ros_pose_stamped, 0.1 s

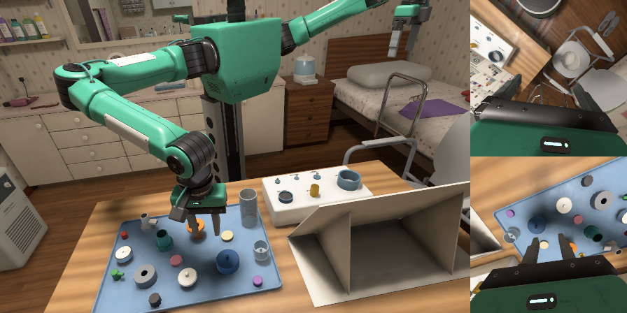R 556 -532 136, -1 0 -100, -65 -76 0, 40. L 597 211 414, 0 0 -100, 0 100 0, 110. Base. Camera 927 -697 579, -69 49 -53, 62 78 -8
right_pose: {position: {x: 0.5564, y: -0.5323, z: 0.1363}, orientation: {x: -0.938, y: 0.346, z: 0.004, w: 0.001}}
right_gripper: {position: 0.0400}
left_pose: {position: {x: 0.5966, y: 0.2114, z: 0.4142}, orientation: {x: 0.000, y: -1.000, z: 0.000, w: 0.001}}
left_gripper: {position: 0.1100}
base: {forward: 0.0000, left: 0.0000, turn_left: 0.000}

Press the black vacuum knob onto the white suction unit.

right_pose: {position: {x: 0.5535, y: -0.5955, z: 0.1133}, orientation: {x: -0.951, y: 0.309, z: 0.002, w: -0.002}}
left_pose: {position: {x: 0.5968, y: 0.2115, z: 0.4142}, orientation: {x: 0.000, y: -1.000, z: 0.000, w: 0.000}}
